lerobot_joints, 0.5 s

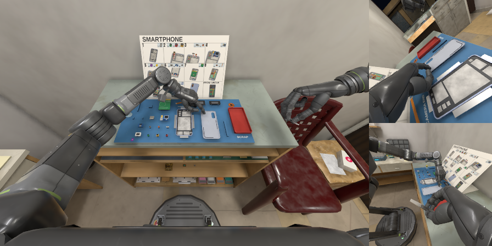R joints -25 107 19 94 157 -76 -45, 349 -341 178, -44 36 -82, 58 82 6, 3, tips 14 38 124, 23 55 125, 6 55 125, -10 43 56, -22 41 51. L joints 67 13 -60 63 95 -71 -58, 529 -37 16, -1 -16 -99, 9 98 -16, 0, tips 32 -78 94, 29 -110 122, 5 -40 64, -10 -37 59, -22 -37 55. Torso joints 291. Base. Head 0 50. Camera 88 -2 494, 61 0 -79, 0 -100 0
{"right_j1.pos": -25.0, "right_j2.pos": 107.1, "right_j3.pos": 19.4, "right_j4.pos": 94.4, "right_j5.pos": 157.0, "right_j6.pos": -76.2, "right_j7.pos": -45.4, "right_grip.pos": 3, "right_thumb_x.pos": 13.8, "right_thumb_y.pos": 37.6, "right_thumb_z.pos": 123.9, "right_index_x.pos": 23.2, "right_index_y.pos": 55.1, "right_index_z.pos": 124.7, "right_middle_x.pos": 5.8, "right_middle_y.pos": 55.5, "right_middle_z.pos": 125.4, "right_ring_x.pos": -10.2, "right_ring_y.pos": 43.2, "right_ring_z.pos": 56.0, "right_little_x.pos": -21.8, "right_little_y.pos": 41.5, "right_little_z.pos": 51.1, "left_j1.pos": 66.9, "left_j2.pos": 13.4, "left_j3.pos": -60.1, "left_j4.pos": 63.5, "left_j5.pos": 95.3, "left_j6.pos": -71.0, "left_j7.pos": -57.8, "left_grip.pos": 0, "left_thumb_x.pos": 32.4, "left_thumb_y.pos": -78.2, "left_thumb_z.pos": 94.3, "left_index_x.pos": 28.5, "left_index_y.pos": -110.1, "left_index_z.pos": 121.9, "left_middle_x.pos": 5.4, "left_middle_y.pos": -40.3, "left_middle_z.pos": 63.8, "left_ring_x.pos": -10.1, "left_ring_y.pos": -37.5, "left_ring_z.pos": 59.1, "left_little_x.pos": -22.1, "left_little_y.pos": -37.1, "left_little_z.pos": 54.9, "t1.pos": 290.9, "forward.pos": 0.0, "left.pos": 0.0, "turn_left.pos": 0.0, "pan.pos": -0.1, "tilt.pos": 50.1}

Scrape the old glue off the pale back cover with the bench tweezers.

{"right_j1.pos": -3.3, "right_j2.pos": 97.2, "right_j3.pos": 3.7, "right_j4.pos": 96.5, "right_j5.pos": 148.6, "right_j6.pos": -77.9, "right_j7.pos": -36.2, "right_grip.pos": 0, "right_thumb_x.pos": 16.1, "right_thumb_y.pos": 52.9, "right_thumb_z.pos": 118.7, "right_index_x.pos": 21.7, "right_index_y.pos": 47.0, "right_index_z.pos": 121.7, "right_middle_x.pos": 5.7, "right_middle_y.pos": 47.9, "right_middle_z.pos": 121.9, "right_ring_x.pos": -10.6, "right_ring_y.pos": 42.8, "right_ring_z.pos": 55.5, "right_little_x.pos": -21.4, "right_little_y.pos": 41.4, "right_little_z.pos": 51.0, "left_j1.pos": 67.0, "left_j2.pos": 13.3, "left_j3.pos": -60.7, "left_j4.pos": 63.4, "left_j5.pos": 94.5, "left_j6.pos": -71.1, "left_j7.pos": -57.5, "left_grip.pos": 0, "left_thumb_x.pos": 33.1, "left_thumb_y.pos": -77.6, "left_thumb_z.pos": 94.5, "left_index_x.pos": 28.2, "left_index_y.pos": -104.6, "left_index_z.pos": 122.8, "left_middle_x.pos": 5.4, "left_middle_y.pos": -40.3, "left_middle_z.pos": 63.7, "left_ring_x.pos": -10.1, "left_ring_y.pos": -37.5, "left_ring_z.pos": 58.9, "left_little_x.pos": -21.9, "left_little_y.pos": -37.1, "left_little_z.pos": 54.9, "t1.pos": 290.9, "forward.pos": 0.0, "left.pos": -0.1, "turn_left.pos": 0.0, "pan.pos": -0.2, "tilt.pos": 50.0}
